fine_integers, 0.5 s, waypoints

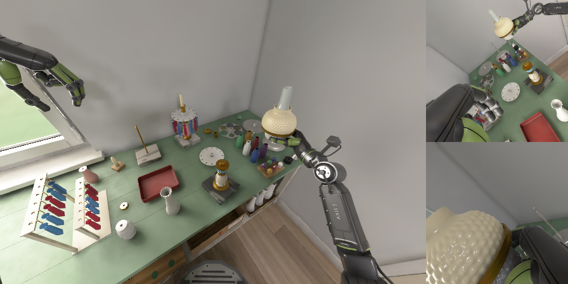R 558 -243 296, 56 82 -12, 83 -56 1, 72, tips 14 5 124, 23 92 126, 4 93 125, -10 43 56, -22 41 51. L 395 368 508, 0 -1 -100, -50 86 -1, 43, tips 15 -18 124, 24 -76 125, 6 -76 125, -10 -40 66, -21 -39 60. Base. Head 1 43. Camera 99 15 667, 73 0 -68, 1 -100 1
55821,-24306,29601,-17402,-9317,-15579,7198,1434,516,12429,2303,9166,12553,436,9264,12512,-1007,4274,5605,-2207,4148,5085,39518,36823,50819,-8186,30324,-240,4328,1518,-1763,12419,2355,-7600,12523,585,-7583,12497,-964,-4004,6593,-2142,-3923,5953,0,0,0,124,7497

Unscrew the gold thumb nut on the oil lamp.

56311,-25611,29190,-17363,-9201,-15568,5654,2210,6155,10722,1980,6092,12252,664,6146,11819,-1064,4214,5656,-2176,4148,5077,40093,35495,51031,-8156,30346,-17,4369,1531,-1740,12422,2353,-7621,12525,581,-7603,12502,-969,-4016,6584,-2126,-3924,5965,3634,-6935,-1217,108,7483
